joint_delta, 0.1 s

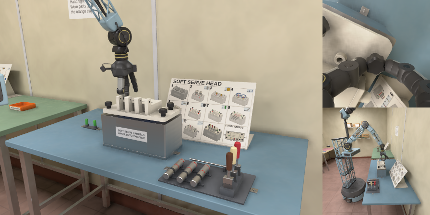R joints -21 43 -13 105 22 31 -47, 715 138 206, 5 4 -100, 76 65 7, 23, tips 0 -25 175, 30 112 166, 0 21 177, -30 113 166. Torso joints 606. Base. Camera 7 -876 486, 66 71 -26, 73 -68 -3

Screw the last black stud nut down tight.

R439509429504564506702485t500525489i500492505m500462480r500492505 B500500500
